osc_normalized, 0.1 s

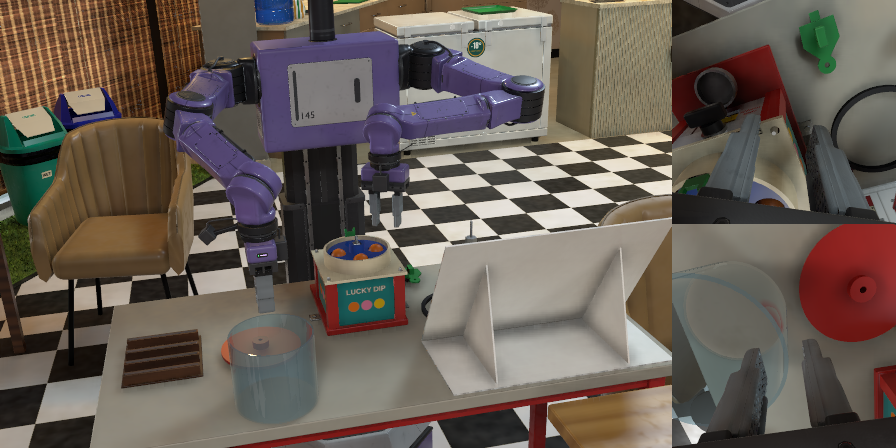R 664 -239 159, 0 0 -100, -100 1 0, 30. L 376 60 170, 1 0 -100, 50 86 0, 37. Base. Camera 1896 -327 770, -92 17 -36, 20 98 -5

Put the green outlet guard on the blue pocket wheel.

[0.000, 0.000, 0.000, 0.000, 0.000, 0.000, 0.37, -0.036, 0.055, -0.061, -0.001, 0.000, 0.114, 0.20, 0.000, 0.000, 0.000]
